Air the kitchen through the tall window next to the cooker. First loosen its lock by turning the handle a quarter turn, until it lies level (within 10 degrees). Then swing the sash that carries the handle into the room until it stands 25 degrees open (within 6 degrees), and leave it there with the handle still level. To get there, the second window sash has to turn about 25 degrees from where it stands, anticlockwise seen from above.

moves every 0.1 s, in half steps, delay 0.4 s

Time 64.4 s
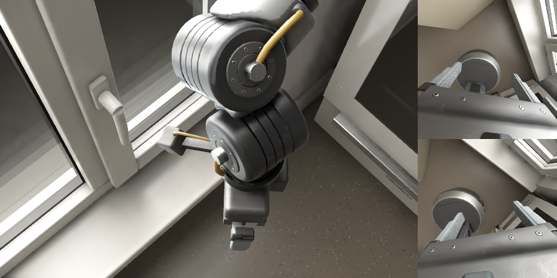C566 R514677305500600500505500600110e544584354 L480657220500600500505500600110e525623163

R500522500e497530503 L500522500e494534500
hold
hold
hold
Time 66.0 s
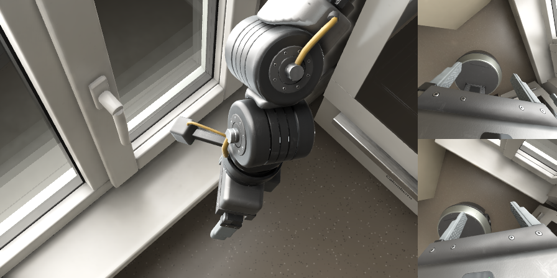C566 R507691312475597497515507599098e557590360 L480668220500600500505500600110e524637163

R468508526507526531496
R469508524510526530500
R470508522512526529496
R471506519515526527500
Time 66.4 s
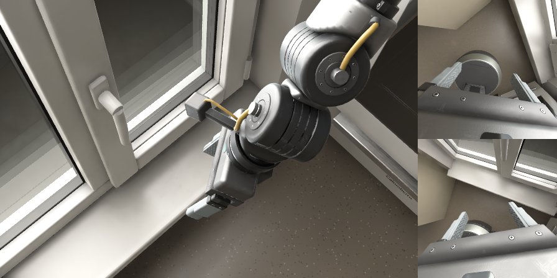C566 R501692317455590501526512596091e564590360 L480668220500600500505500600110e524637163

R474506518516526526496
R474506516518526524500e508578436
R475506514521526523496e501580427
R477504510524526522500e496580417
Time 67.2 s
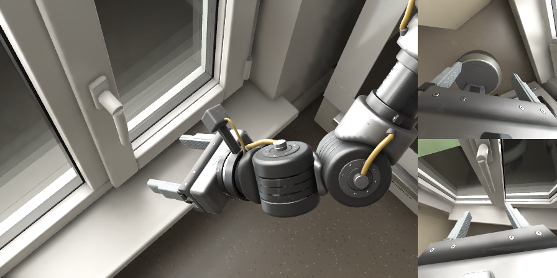C566 R489695325433564537554509583075e572615342 L480668220500600500505500600110e524637163

R484500498528520517496e488560382
R489500496525516514500e486544398
R493500497518512509500e485528423
R496500499509506506500e490514460
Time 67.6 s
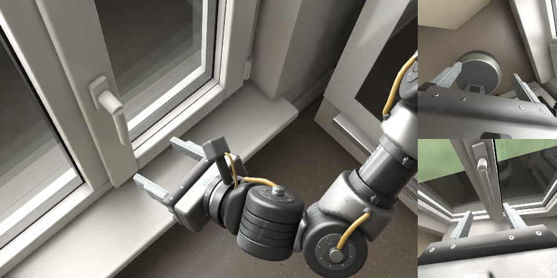C566 R485696326432546558567504574068e570630323 L480668220500600500505500600110e524637163

hold
hold
hold
R484510524e493502495
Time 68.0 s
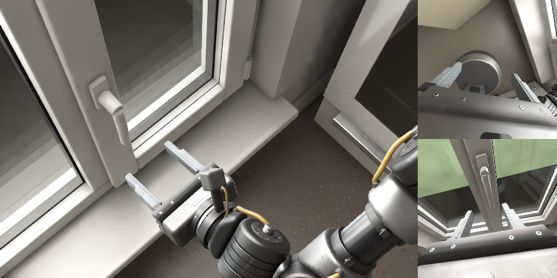C566 R482696325435530570574500568064e568639303 L480668220500600500505500600110e524637163

R467522551500500500494e479502498
R453530570e458500507
R448530572500500500488e445498513
R454526562
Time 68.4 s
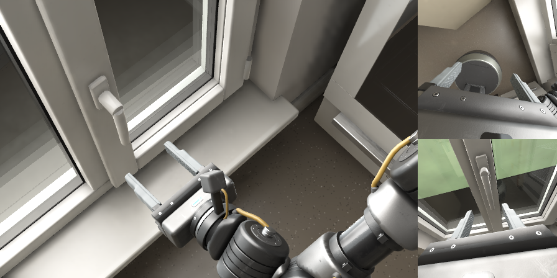C566 R481697327435529571574500567064e567640301 L480668220500600500505500600110e524637163

R465520546499500497493
R478512528
R486506518500500500460
R493504508500500500460
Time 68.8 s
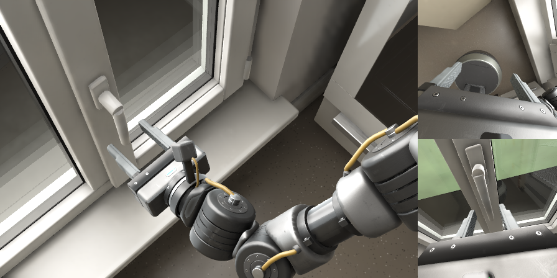C566 R472702340436528571574500567051e560640301 L480668220500600500505500600110e524637163

R495502502500500500470
hold
hold
hold
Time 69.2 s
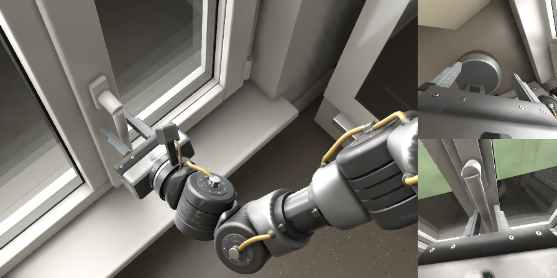C566 R467705346436529571574500567023e553639302 L480668220500600500505500600110e524637163

R504500506506500491500
R510498513513500484500
R518496520524500473500
R527494525530502467500
R530492529533502466500
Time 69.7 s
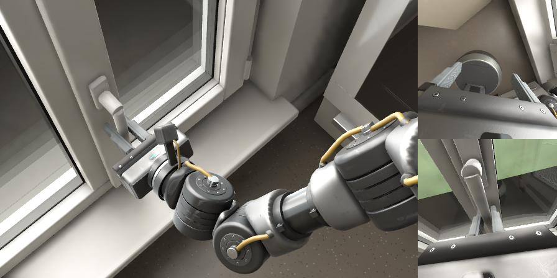C566 R467705346436529571574500567017e552639301 L480668220500600500505500600110e524637163

R531488530533502466500
R531486530533502466500
R530482529533502466500
R528480528533502466500
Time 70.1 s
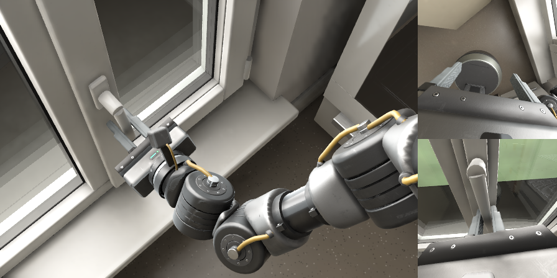C566 R470705348440529575571476566018e552639302 L480668220500600500505500600110e524637163

R528476528533504466500
R525474525532502467500
R523472524532502467500
R522470521532502467500
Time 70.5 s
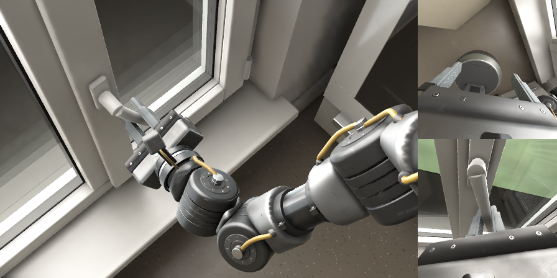C566 R474703352446526580562448559018e551639303 L480668220500600500505500600110e524637163

R520466521533502466500
R518464520532502467500
R515464517532502467500
R513462516534502468500
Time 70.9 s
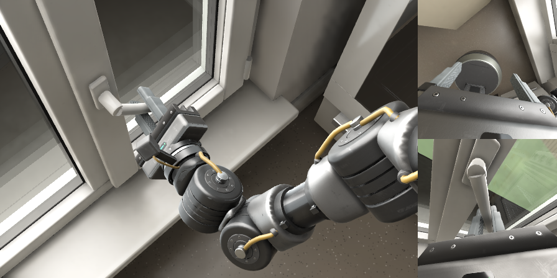C566 R478700355451522584551428548018e551638304 L480668220500600500505500600110e524637163

R510460513534500468500
R508458512534500468500
R507458509534500468500e497502490
R504458506534500468500e500504485
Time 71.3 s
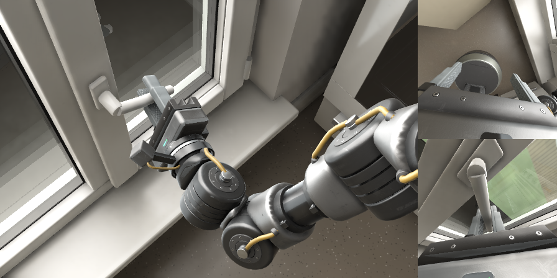C566 R481695358455515588533411532018e550638304 L480668220500600500505500600110e524637163

R502452505533500470500e503506482
R499456502530500473500e502506484
R497462501524500477500e503506486
R496474500516500487500e498502493
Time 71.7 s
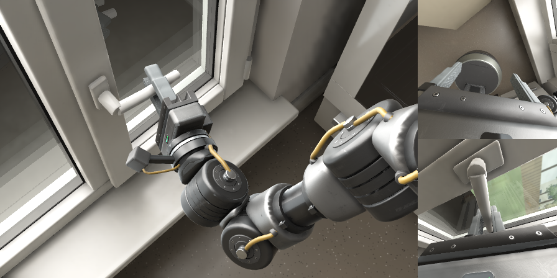C566 R482689359457507590512402513018e549638304 L480668220500600500505500600110e524637163

R496482500509500495500e496502499
Re493500502
hold
hold
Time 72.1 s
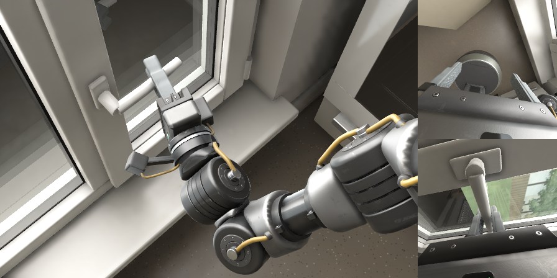C566 R483684360458500591495400497018e551639300 L480668220500600500505500600110e524637163

R501488492502494501500
R510490485499488504500
R524494473497482507500e560504511
R539496461498476506500e581504506
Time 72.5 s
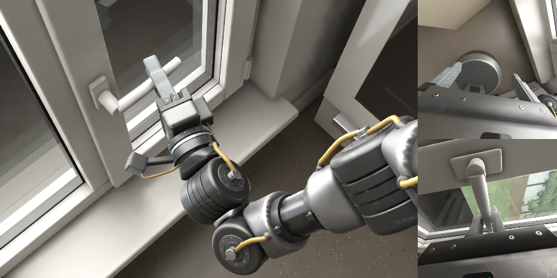C566 R483684360458499591495400497018e551639300 L480668221500600500505500600110e524637163

R550496455499470502500e597498510
R558496452500468500500e605490511
R557496458502470501500e594486507
R554496465502472501500e583484502
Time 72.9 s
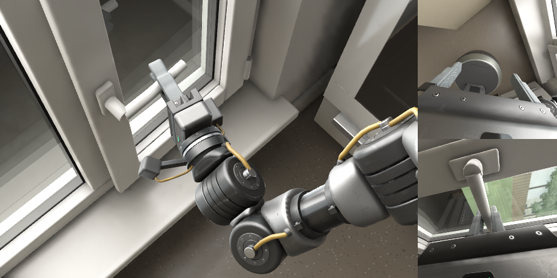C566 R486684357450500587499400500017e558639302 L480668220500600500505500600110e524637163

R547496473502476501500e568484501
R538502480500482500533e554486500
R527502487501488498500e536492497
R516502491501494498500e522496494
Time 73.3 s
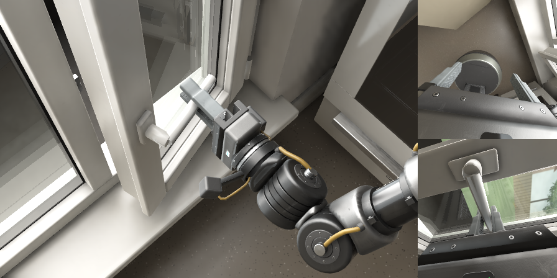C566 R499684349430500571500400500017e583635306 L480668220500600500505500600110e525637163

R508500497500498500500
hold
hold
hold
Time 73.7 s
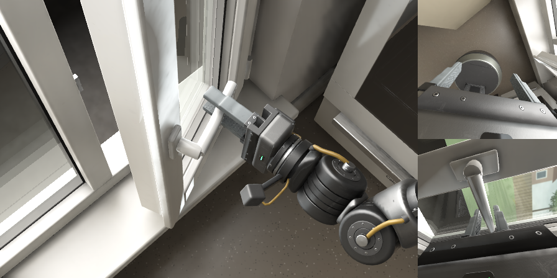C566 R504684346423500564499400500035e591633306 L480668220500600500505500600110e524637163

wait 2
R522500483500500500514
R544500464e537496472
R565500444e556492451
R575498435502500501500e564490435
R568498443e552488443
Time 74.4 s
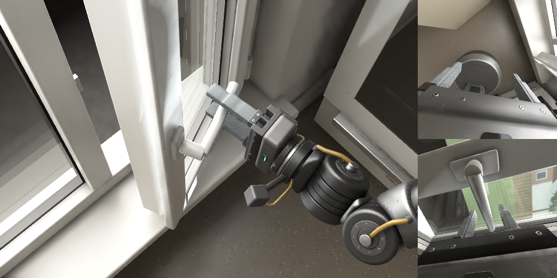C566 R505684345423500564500400500050e592633306 L480668220500600500505500600110e524637163

R552500456
R526500478
hold
hold
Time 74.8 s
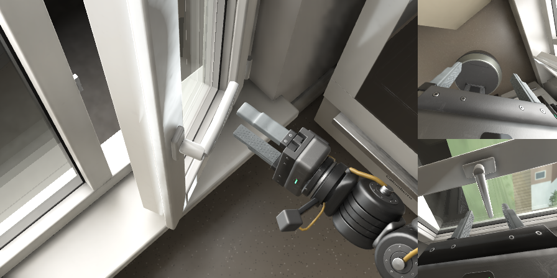C566 R517684336423500564499400500064e602631297 L480668220500600500505500600110e524637163

hold
hold
hold
hold
